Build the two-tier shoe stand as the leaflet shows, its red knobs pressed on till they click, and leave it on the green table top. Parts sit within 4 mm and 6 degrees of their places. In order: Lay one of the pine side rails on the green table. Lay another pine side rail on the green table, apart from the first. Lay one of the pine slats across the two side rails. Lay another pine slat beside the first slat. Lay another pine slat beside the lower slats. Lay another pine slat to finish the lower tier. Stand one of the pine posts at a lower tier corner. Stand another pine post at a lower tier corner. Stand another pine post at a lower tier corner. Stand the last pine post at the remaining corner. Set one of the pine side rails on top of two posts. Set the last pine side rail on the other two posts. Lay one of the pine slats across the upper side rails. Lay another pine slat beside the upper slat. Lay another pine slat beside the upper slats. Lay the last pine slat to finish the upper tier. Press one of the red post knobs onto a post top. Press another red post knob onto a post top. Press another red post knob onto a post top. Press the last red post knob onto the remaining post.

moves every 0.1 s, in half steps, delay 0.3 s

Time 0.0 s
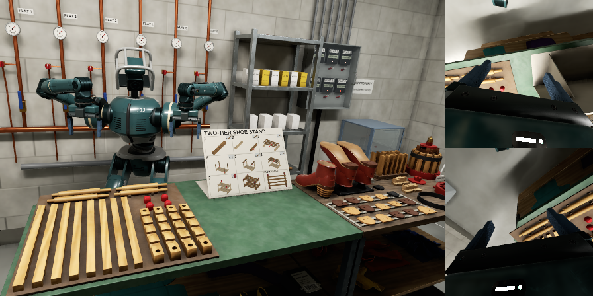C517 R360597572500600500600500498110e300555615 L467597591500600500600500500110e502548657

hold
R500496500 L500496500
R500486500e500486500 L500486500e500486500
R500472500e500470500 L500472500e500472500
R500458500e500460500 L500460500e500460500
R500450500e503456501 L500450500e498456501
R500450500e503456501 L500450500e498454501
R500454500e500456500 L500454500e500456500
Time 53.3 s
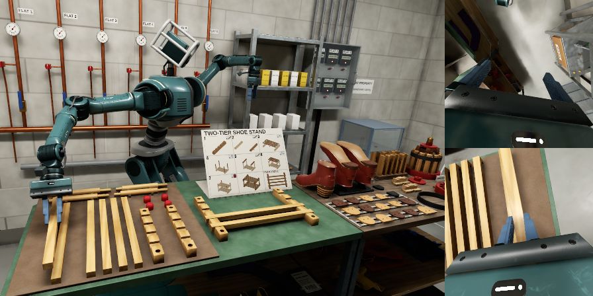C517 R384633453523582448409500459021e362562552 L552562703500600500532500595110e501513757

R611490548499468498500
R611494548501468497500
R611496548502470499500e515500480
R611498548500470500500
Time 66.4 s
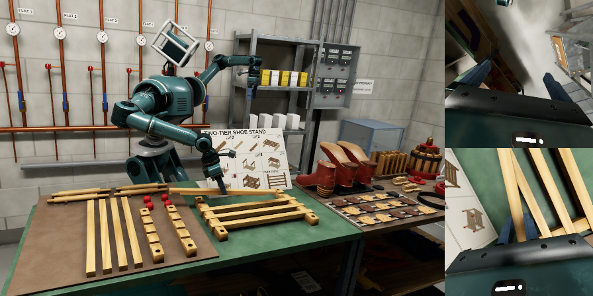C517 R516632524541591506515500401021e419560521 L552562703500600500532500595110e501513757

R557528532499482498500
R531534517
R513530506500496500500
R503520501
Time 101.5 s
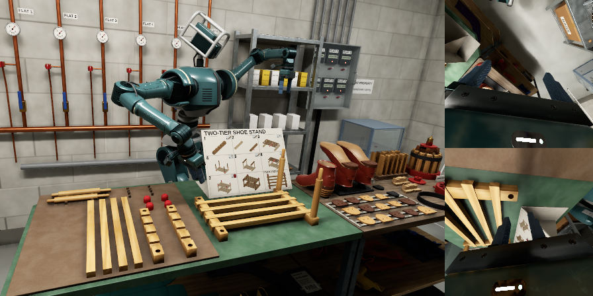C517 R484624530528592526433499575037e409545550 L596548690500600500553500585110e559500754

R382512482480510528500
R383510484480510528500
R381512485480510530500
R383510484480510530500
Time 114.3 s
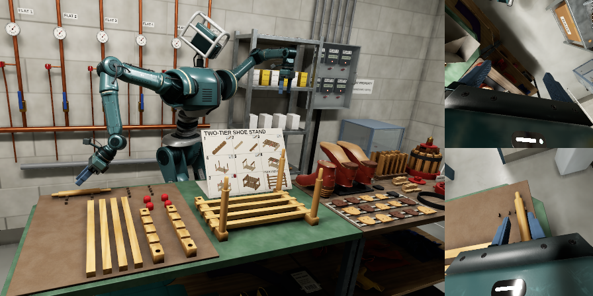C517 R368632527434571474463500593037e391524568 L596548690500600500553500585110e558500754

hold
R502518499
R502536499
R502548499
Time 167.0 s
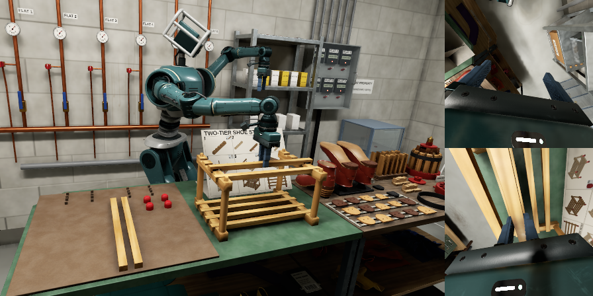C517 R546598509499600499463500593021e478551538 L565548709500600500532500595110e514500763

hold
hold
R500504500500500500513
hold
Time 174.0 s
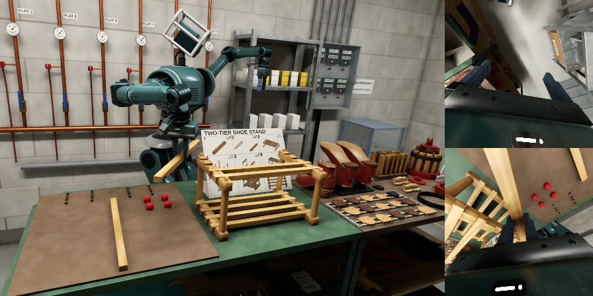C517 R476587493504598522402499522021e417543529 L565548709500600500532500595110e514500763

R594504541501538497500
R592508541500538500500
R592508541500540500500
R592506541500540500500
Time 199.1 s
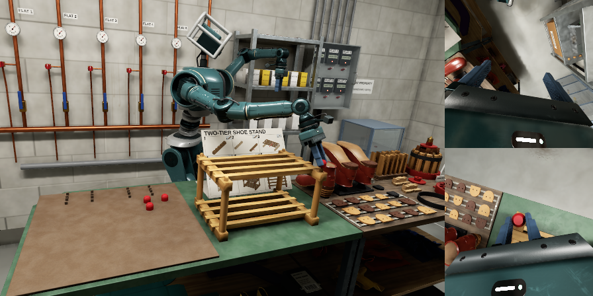C517 R598591504539587469438499421027e510555553 L592548721500600500532500595110e541500775

R499520498
R500520500
R501522502
R498524501
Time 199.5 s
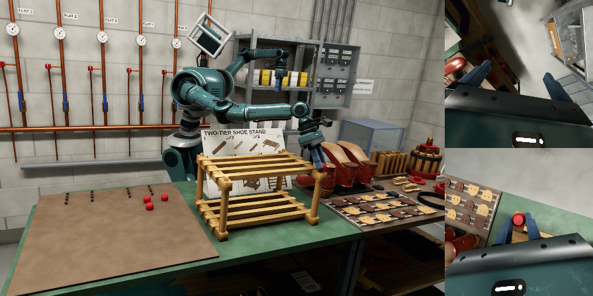C517 R598594504539587469438500421027e510556553 L592548721500600500532500595110e541500775

R497530499
R499532498
hold
hold
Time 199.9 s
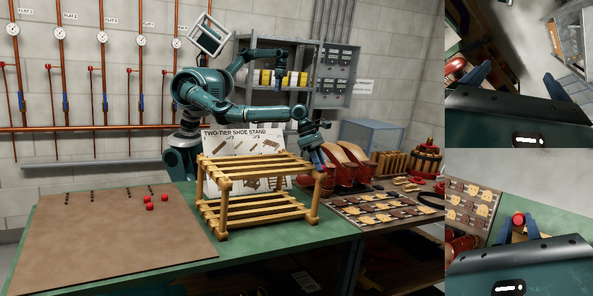C517 R598595504540586468439500421027e509558553 L592548721500600500532500595110e541499775

hold
R497512499
R497500499502500506513
R497498499
hold
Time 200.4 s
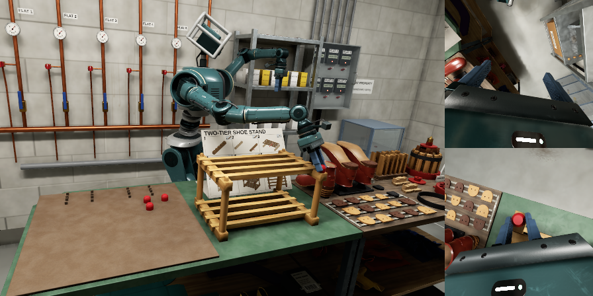C517 R598596504541586468439500421027e509558553 L592548721500600500532500595110e541500775

hold
R500492500
R500468500
R494442500500502500500
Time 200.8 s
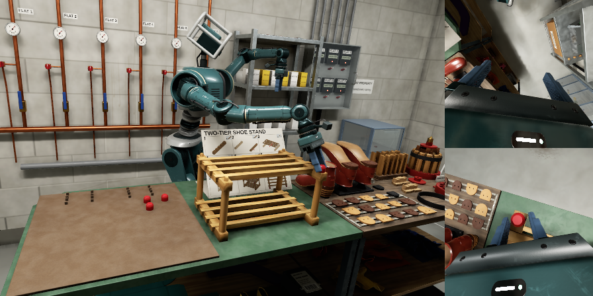C517 R598596504539587469439499421040e510557553 L592548721500600500532500595110e541500775

R460438507503504501500
R425454514503508503500
R398478515504510505500
R388494518504512505500
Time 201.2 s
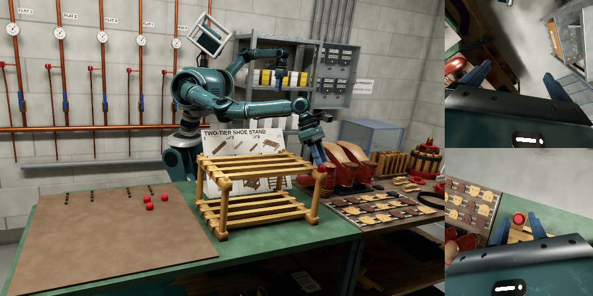C517 R597588504538587469438499422040e510555553 L592548721500600500532500595110e541499775

R385502521506512504500
R385504521506512504500
R385504521506512504500
R385504521506512506500
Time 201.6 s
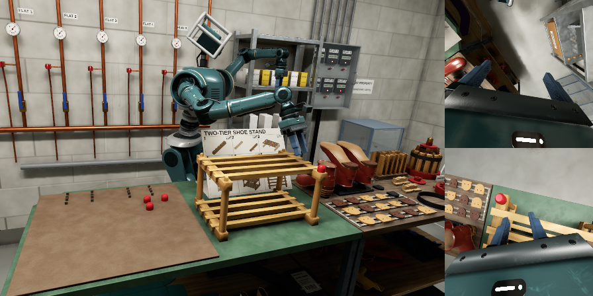C517 R579583507534588468433499426040e491557543 L592548721500600500532500595110e541500775

R385504521506512506500
R385504521506512504500
R383504522506512504500
R383502522506512504500
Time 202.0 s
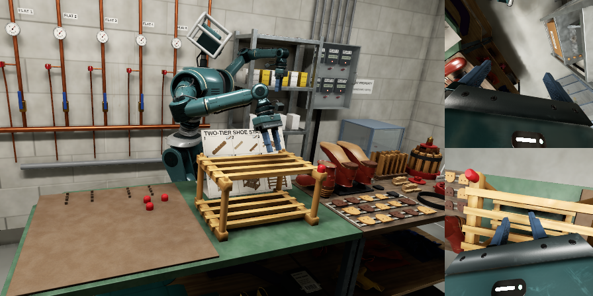C517 R553583512528590468426499432040e468555539 L592548721500600500532500595110e541500775

R385502521508512504500
R385502521508512504500
R385502521506512504500
R385502521506512504500e412428565
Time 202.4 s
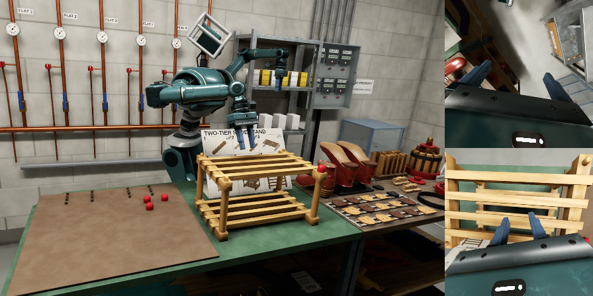C517 R529583516523592468421499439040e445544540 L592548721500600500532500595110e541500775

R387502521508512504500e418446569
R387502521508512504500
R387502521506512504500
R389504520506512504500
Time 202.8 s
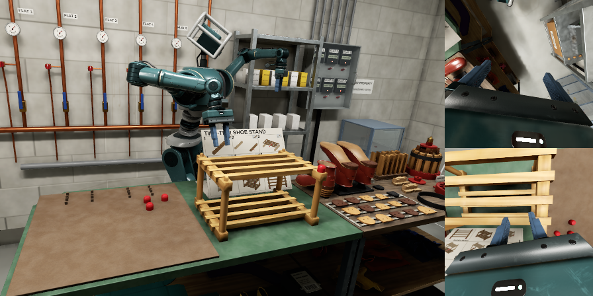C517 R505584520518594470416499446040e424526552 L592548721500600500532500595110e541500775

R394518518506510504500
R403538518505510503500e456494569
R425568514503508503500
R446592509503506501500
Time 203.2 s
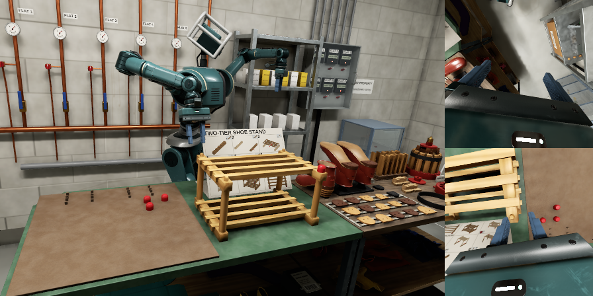C517 R482584525514595473411500454040e409517569 L592548721500600500532500595110e541499775

R458604508503504501500
R460604507503504501500e501518485
R460604507501504502500e502524480
R462602506501504502500e506528475
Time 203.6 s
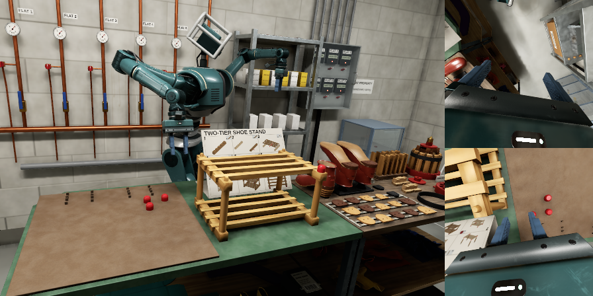C517 R467600527512596474409500458040e402517578 L592548721500600500532500595110e541500775

R465594508503504501500e506528475
R468580506503504501500
R477560506
R484540503
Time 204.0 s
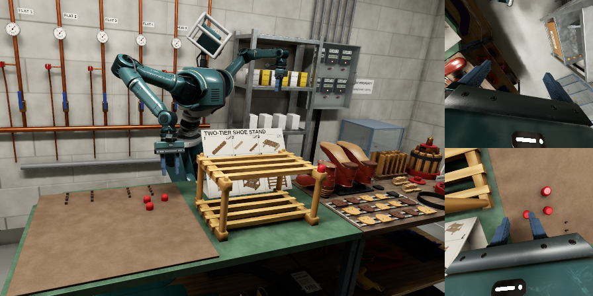C517 R459621529510596475408499461040e403521574 L592548721500600500532500595110e541500775

R492520501
R496510501500502500500
hold
hold
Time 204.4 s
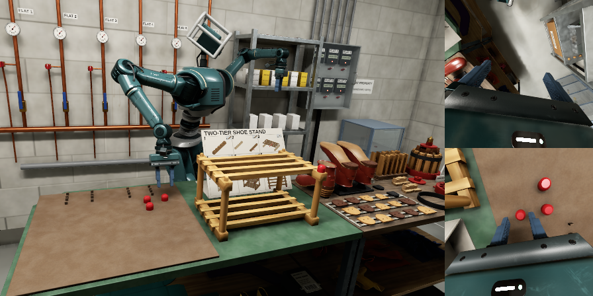C517 R454633530509597476408499462040e404526570 L592548721500600500532500595110e541499775

hold
R500518500
R500536500
R501544497
R500542500
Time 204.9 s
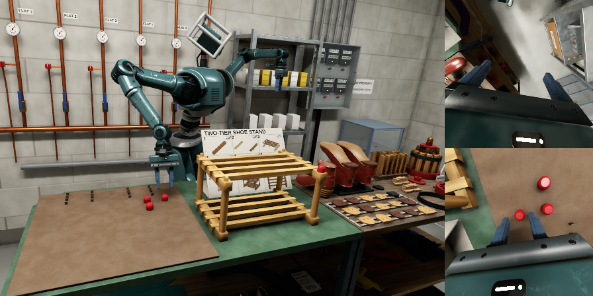C517 R454633530509597476407499463040e404527570 L592548721500600500532500595110e541499775

R500536500
R500528500
R500516500
hold
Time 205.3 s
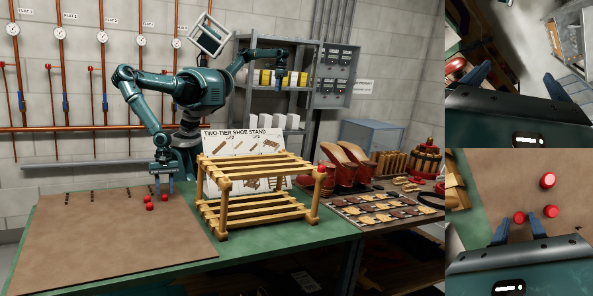C517 R454642530509597476407499463040e406532566 L592548721500600500532500595110e541499775

hold
R500500500501500502460
hold
R500500500500500500500
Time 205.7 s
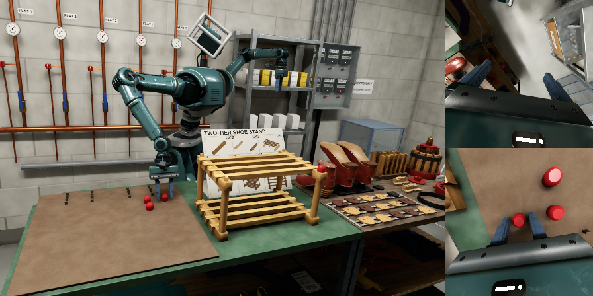C517 R454646530509597476407499463040e407534565 L592548721500600500532500595110e541499775

hold
hold
hold
hold
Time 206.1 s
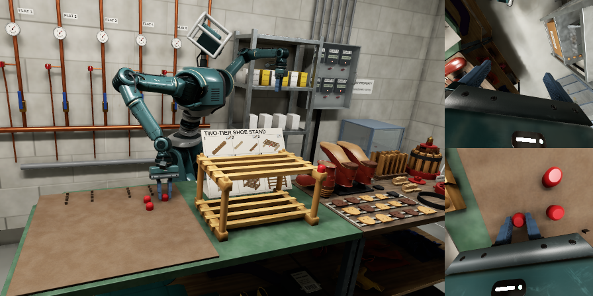C517 R454646530509597476407499463028e407534564 L592548721500600500532500595110e541499775

hold
R504468501500498500500
R511436503
R526412508500494500500
R542402511500490500500e490456528
R551398513500486500500e492460528
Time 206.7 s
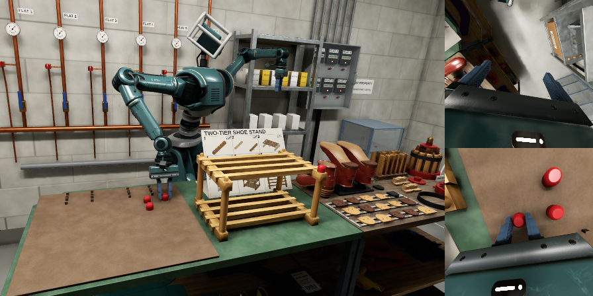C517 R454643530509597476407499462027e406533565 L592548721500600500532500595110e541499775

R553398514500486500500e494468525
R553400514500486500500e496474520
R555400513502486499500e498480513
R558400515502486499500e500486506
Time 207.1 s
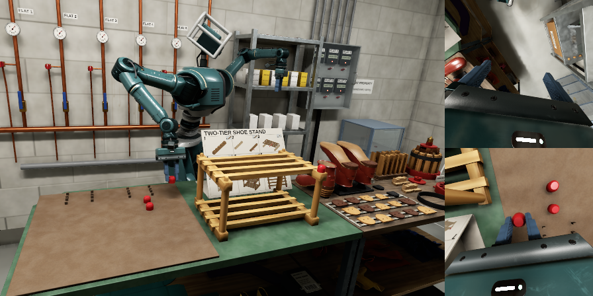C517 R462624532510597476410499456027e404523571 L592548721500600500532500595110e541500775

R560402516500486500500e505494496
R569410517500482500500
R580422520502480499500
R594438522502476499500
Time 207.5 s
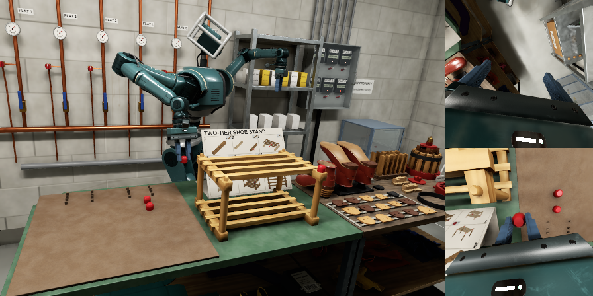C517 R473603535513597478415499448027e404519574 L592548721500600500532500595110e541499775

R603454525499476498500
R610472527499474498500
R613488528500472500500
R615498529500472500500
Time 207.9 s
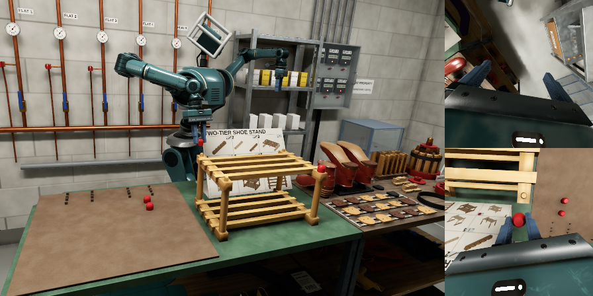C517 R489586539515597480423499436027e409520567 L592548721500600500532500595110e541499775

R615502529499472498500
R613502528501472497500
R613502528502472499500
R613502530500472500500
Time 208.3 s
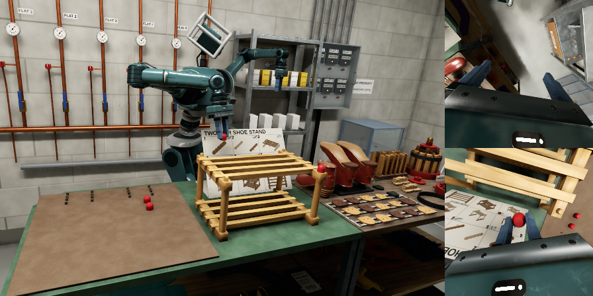C517 R512582545519597483437499422027e427530549 L592548721500600500532500595110e541499775

R616504531497472499500e637578488
R614504532499472498500
R614502532499472498500
R611502531500472500500
